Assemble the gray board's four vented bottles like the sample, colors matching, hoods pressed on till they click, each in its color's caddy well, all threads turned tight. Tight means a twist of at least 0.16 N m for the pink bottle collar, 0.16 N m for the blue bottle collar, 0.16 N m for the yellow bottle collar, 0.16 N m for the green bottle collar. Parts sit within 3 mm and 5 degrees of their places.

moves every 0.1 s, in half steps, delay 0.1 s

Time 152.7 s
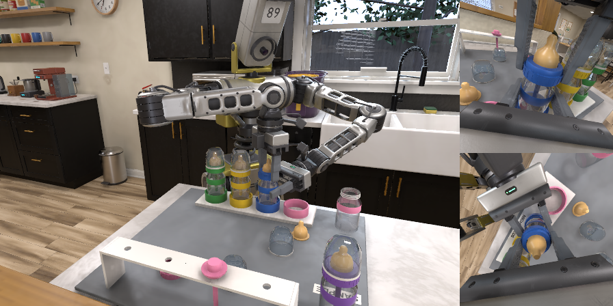C519 R523583440500600500531500405055e452534436 L519593437419518444443500582054e620559507

R502504500502604500500e500492500
R502504500500606500500
R500504500500606498500
R500504500500604498500
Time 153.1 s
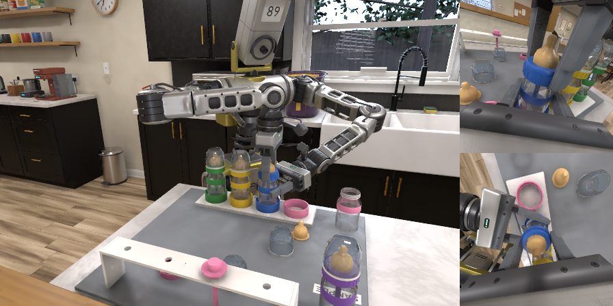C519 R524583440500600500456500410055e452533436 L519593437419518444443500582054e620559507

R500504500502604498500
R502504500502606500500
R502504500502606500500e500490502
R502504500500606498500
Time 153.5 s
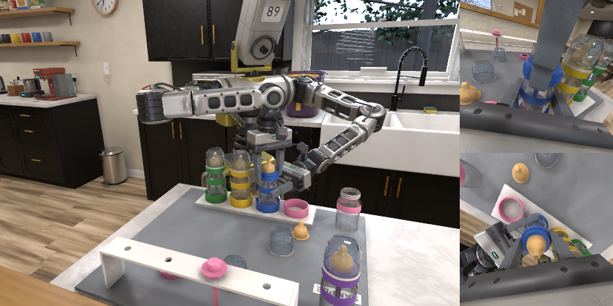C519 R523583440500600500406500467055e452532436 L519593437419518444443500582054e619559507

R502504500500606498500
R502504500500604498500
R502504500500594498500
R502504500500580498500
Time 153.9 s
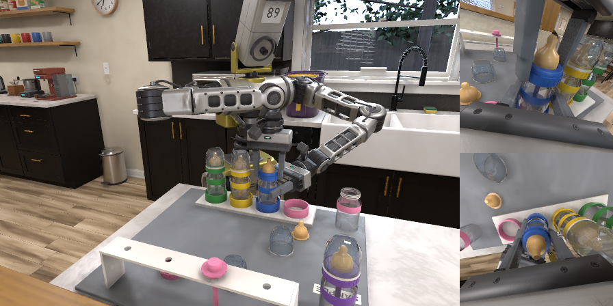C519 R523583440500600500409500541055e452531437 L519593437419518444443500582054e620559507

R502504498500550498500
R502504498500520498500
hold
hold
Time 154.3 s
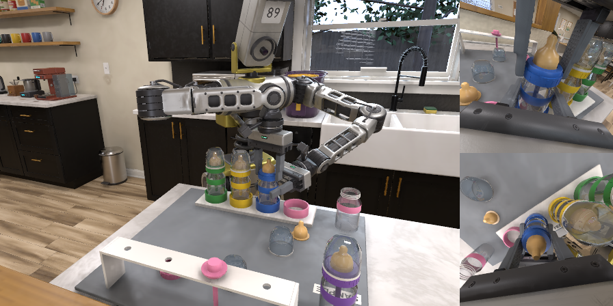C519 R523583440500600500425500566055e452530437 L519593437419518444443500582054e620559507

R502504500500524498500
R502504500500542498500
R502504498500536498500
hold
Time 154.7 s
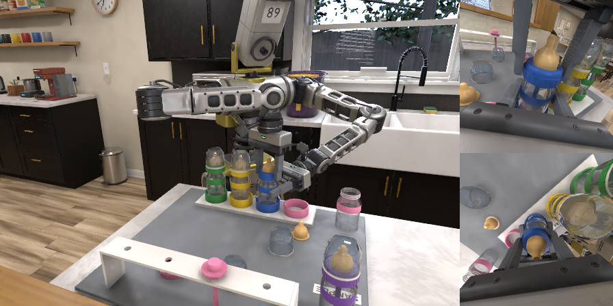C519 R523583440500600501436499577056e451530437 L519593437419518445444500583055e620560507

hold
R502502496498506500511 L502500498500498500514
hold
R502502498
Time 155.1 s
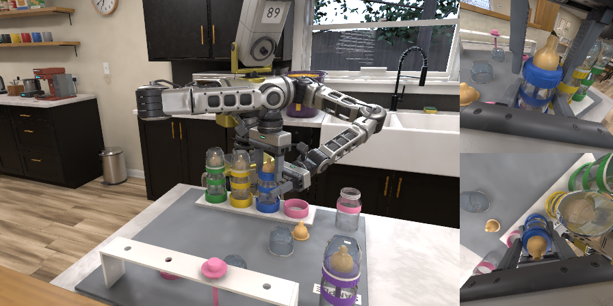C519 R524583440500600500439500579066e451530437 L519592438418517445444500583068e620560507

hold
hold
hold
hold
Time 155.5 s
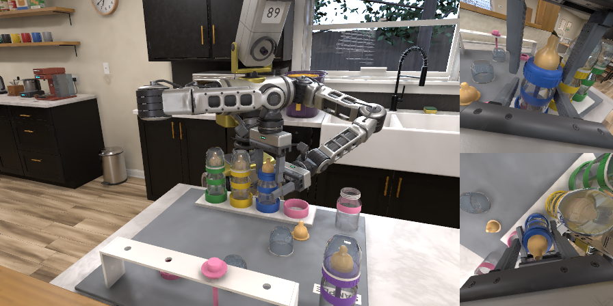C519 R524584440500600500440500580066e452530437 L519593437419518444443500582068e620559507

R498470498 L524496514e518492518
R496442488500498500506 L548490530e538480536
R486442458500494500500 L564486540e548462544
R475462424502488500500 L568488538e544446540
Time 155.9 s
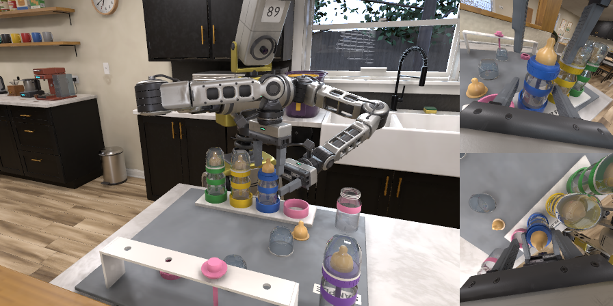C519 R523576438500600500439500579072e451527437 L526591441419518444443500582068e624557511

R465486404502484500500 L574488526e536426532
R463506400500484500500 L580490519
R463518400498484500500 L582490513
R465524400498484500500 L582492511
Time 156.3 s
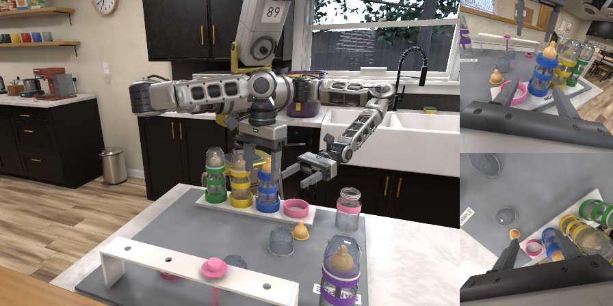C519 R516574417500600501431500572072e447528438 L543589447419518444443500582068e632543518

R465528400498484500500 L584492509e518460536
R467532400498484502500 L582492509e520476542
R467534402498484502500 L576494506e518484540
R467538402498486500500 L564494506
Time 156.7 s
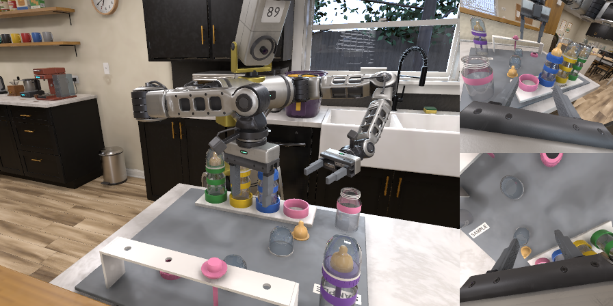C519 R508579396500600501423499563072e449531437 L560587449419518444443500582068e636534526

R467544404498486500500 L538496504
R471546408498484500500
R475546422498486500500
R482544440498490500500
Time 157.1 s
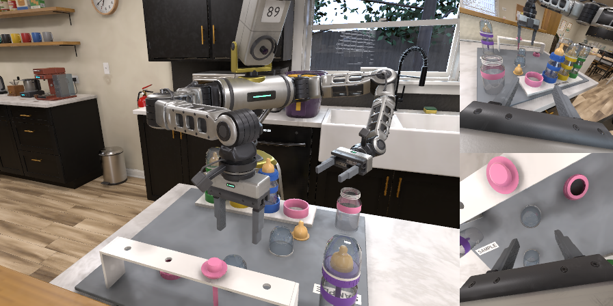C519 R501588376500600501416500555072e457535435 L567587449419518444443500582068e638532530

R490528468
R500510488
hold
hold
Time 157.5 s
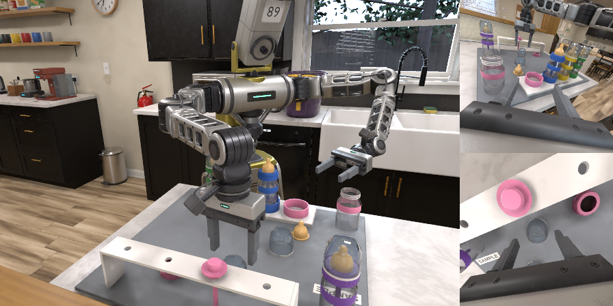C519 R499593370500600500414500552072e465538434 L567586449419518444443500582068e637532530

hold
hold
R498532504
R498562506
R498574504
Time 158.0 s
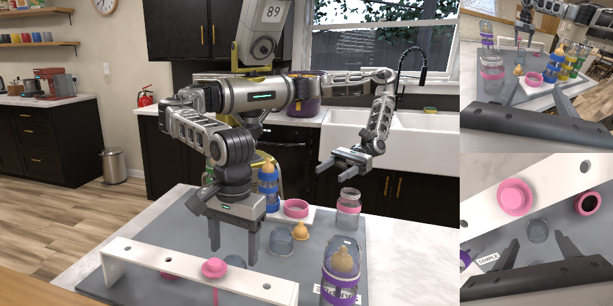C519 R499595371500600500414500552072e464539434 L567586449419518444443500582068e637532530

R500564500
R500538500
R500512500
L500500500
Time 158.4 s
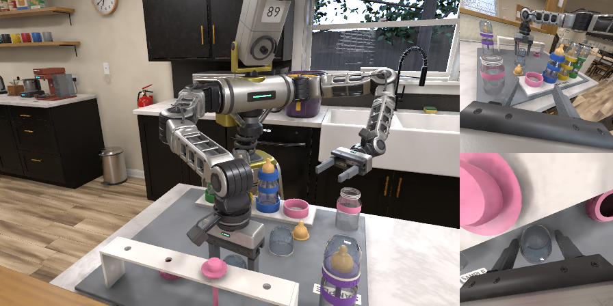C519 R498608371500600500415500552072e464545434 L567587449419518444443500582068e637532530

R502500500500500500481
hold
R500500500
hold
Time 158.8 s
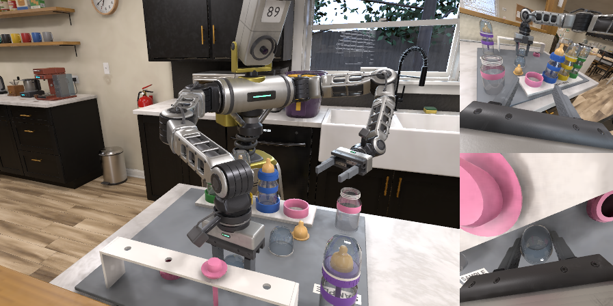C519 R499609371500600500415500552056e465545434 L567587449419518444443500582068e637532530

hold
hold
R506470514500496500500
R512442530500490500500
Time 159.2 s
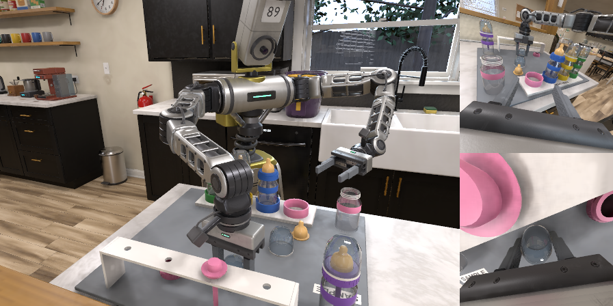C519 R499608371500600500414500552054e464545434 L567587449419518444443500582068e637532530

R518426552500482500500
R524426570500476500500
R527428578500472500500e454460510
R529430582502470500500
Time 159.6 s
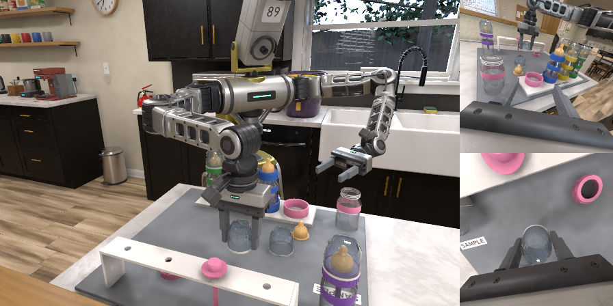C519 R503593383500600499408500539055e454538435 L567587449419518444443500582068e637532530

R529434586502468500500
R531438588502468500500
R531440588502468500500
R533442590502468500500
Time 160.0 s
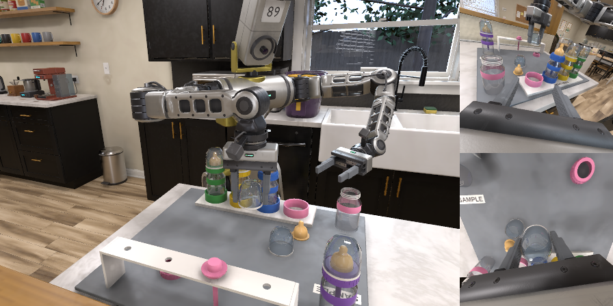C519 R510579402500600499401500516055e448532438 L567587449419518444443500582068e637532530

R533444592502466500500
R533448594502466500500
R535454596502464500500
R537464596502464500500
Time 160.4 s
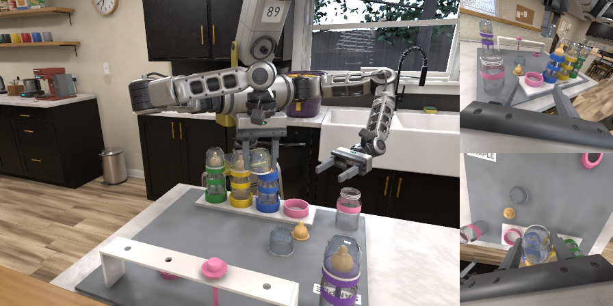C519 R516567421500600499400500492055e447527438 L567587449419518444443500582068e637532530

R533492590502466500500
R527524576502472500500
R518554546502484500500
R506564516e500520496
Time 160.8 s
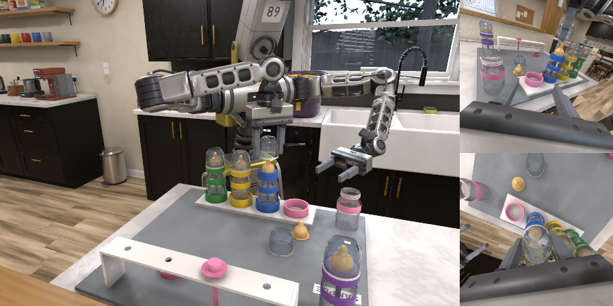C519 R523568439500600500405500469055e452525437 L567587449419518444443500582068e637532530

R500544502
R500516500
hold
R500500498500500500497
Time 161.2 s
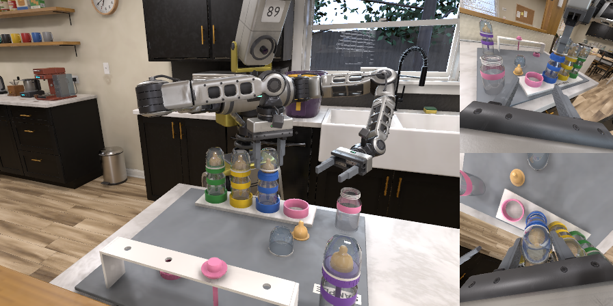C519 R523575440500600500405500468056e452528437 L567586449419518444443500582068e637532530

hold
R498506498
R498512500
R498512500
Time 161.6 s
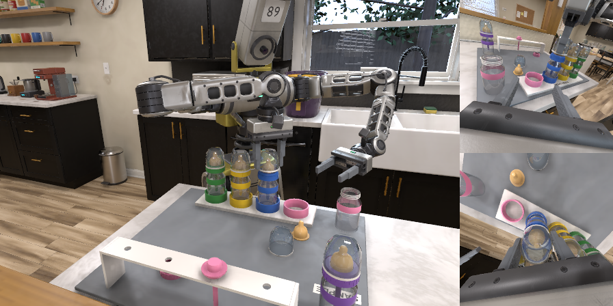C519 R523576440500600500405500468056e452528437 L567587449419518444443500582068e637532530

R500510500
R500510500
R500508500
R500504500
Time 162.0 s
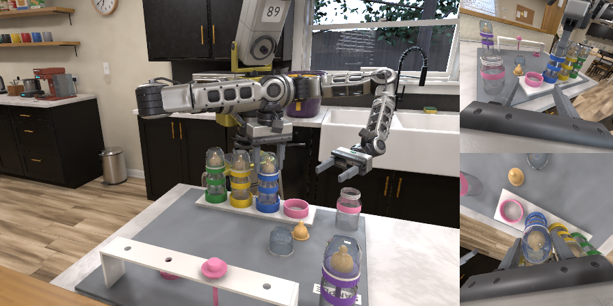C519 R523579440499600500405500468057e452529437 L567587449419518444443500582068e637532530

hold
hold
R500502500500500500511
hold
hold
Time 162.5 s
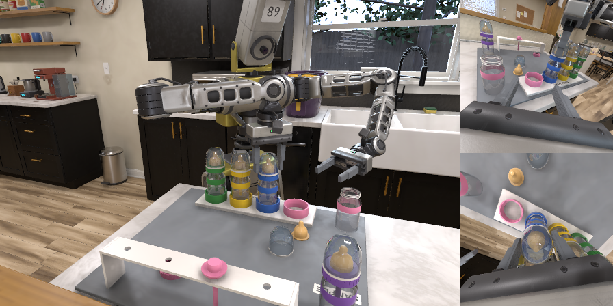C519 R523579440500600500405500468068e451530437 L567587449419518444443500582068e637532530

hold
R500512500
R500536500
R500548500500500498500
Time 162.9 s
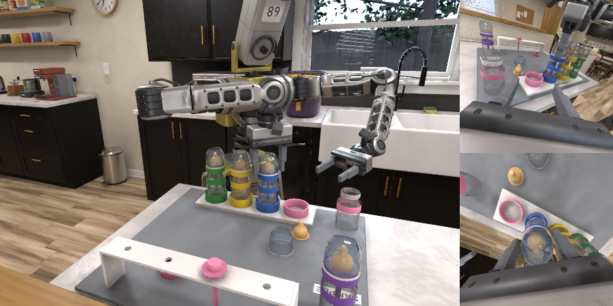C519 R523581440500600500405500468068e451530437 L567587449419518444443500582068e637532530

R500544500
R500534500
R500528500
R498530500
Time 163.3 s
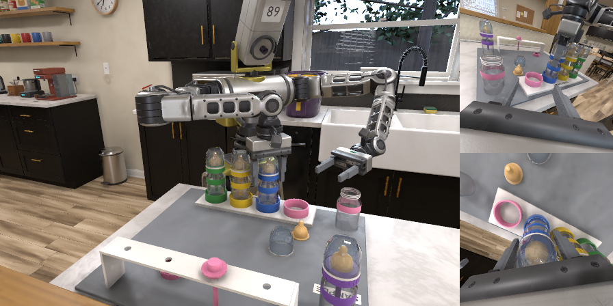C519 R523588440501600499405501468068e451534436 L567586450419518444443500582068e637532530

R498532500
hold
hold
R496498500
R496466500
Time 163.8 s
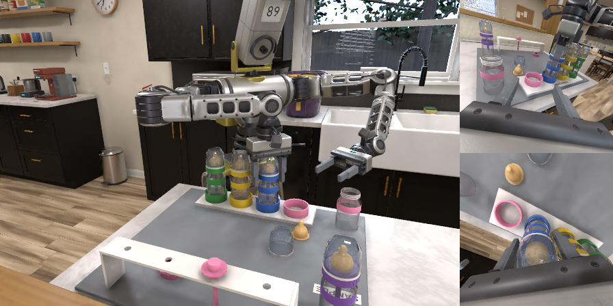C519 R524588440502600499405501468068e451534436 L567586450419518444443500582068e637532530

R500424500
R502398502
R512396496e518448504
R526410486500496500504e534450502
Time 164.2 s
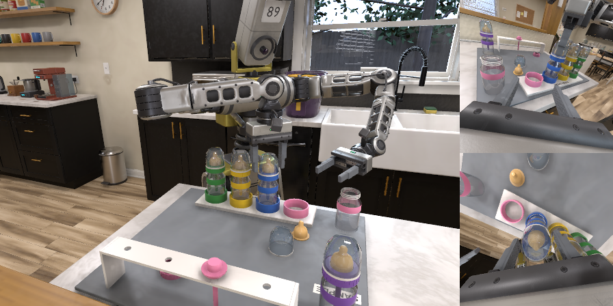C519 R523575440501600500405501468068e451529437 L567586449419518444443500582068e637532530

R556448474500494502500
R582488465500492502500
R594520459500490500500
R594532457500490498500
